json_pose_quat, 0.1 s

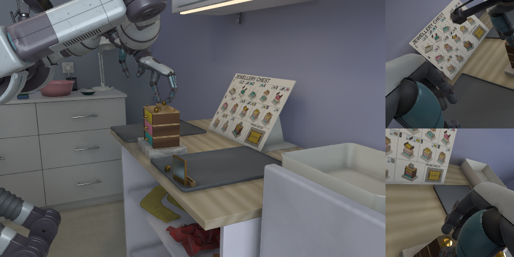R 619 154 190, 1 -7 -100, 85 -53 4, 21, tips 21 38 153, 34 79 154, 9 79 154. L 500 412 270, 5 -1 -100, -97 23 -6, 28, tips 22 -34 153, 34 -83 155, 9 -82 154. Base. Camera 529 -1208 388, 15 96 -23, 99 -15 0
{"right": {"position": [0.619, 0.154, 0.190], "rotation": [0.031, 0.875, 0.484, -0.012], "gripper": 0.021, "thumb": [0.021, 0.038, 0.153], "index": [0.034, 0.079, 0.154], "middle": [0.009, 0.079, 0.154]}, "left": {"position": [0.500, 0.412, 0.270], "rotation": [0.017, -0.620, 0.784, -0.022], "gripper": 0.028, "thumb": [0.022, -0.034, 0.153], "index": [0.034, -0.083, 0.155], "middle": [0.009, -0.082, 0.154]}, "base": [0.000, 0.000, 0.000]}

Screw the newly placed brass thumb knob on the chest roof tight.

{"right": {"position": [0.619, 0.151, 0.190], "rotation": [0.026, 0.725, 0.688, -0.005], "thumb": [0.020, 0.037, 0.153], "index": [0.033, 0.079, 0.154], "middle": [0.009, 0.080, 0.155]}, "left": {"position": [0.501, 0.412, 0.270], "rotation": [0.017, -0.620, 0.784, -0.021]}}
